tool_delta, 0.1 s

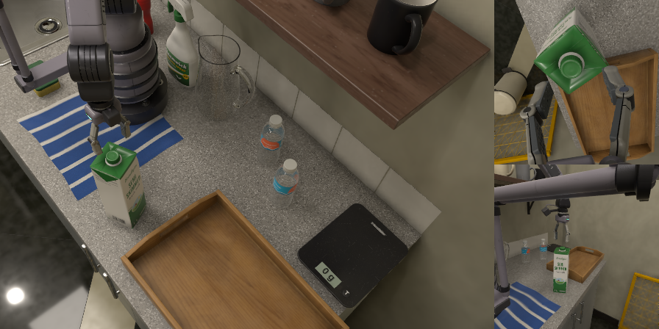R -192 749 534, 0 100 0, 74 0 67, 50. Camera 1031, 7 83 55, 100 -8 0

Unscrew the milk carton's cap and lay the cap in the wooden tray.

R499498503500500500500
